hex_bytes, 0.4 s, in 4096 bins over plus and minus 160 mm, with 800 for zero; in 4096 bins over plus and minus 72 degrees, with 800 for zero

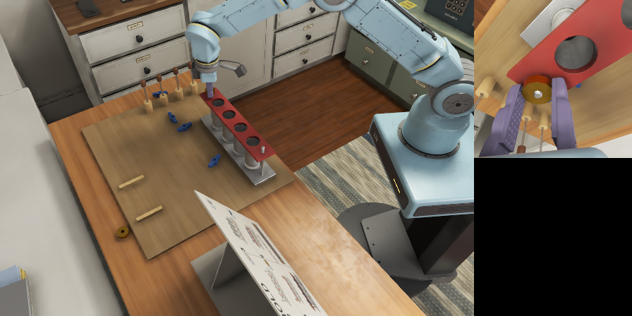R -90 706 847, -1 100 0, 5 0 -100, 29. Camera 1703, -1 76 65, 100 2 0

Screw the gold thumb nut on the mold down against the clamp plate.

77D7C28037FD7FAD51B93
